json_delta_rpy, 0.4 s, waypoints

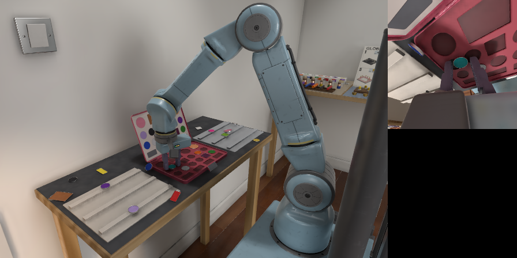R 449 131 22, 0 0 -100, -33 -94 0, 31. Camera -72 631 441, 59 -71 -38, -77 -63 -1

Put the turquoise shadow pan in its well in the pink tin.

{"arm": {"position": {"x": 0.1, "y": 0.0, "z": -1.3}, "grip": 0.34}}
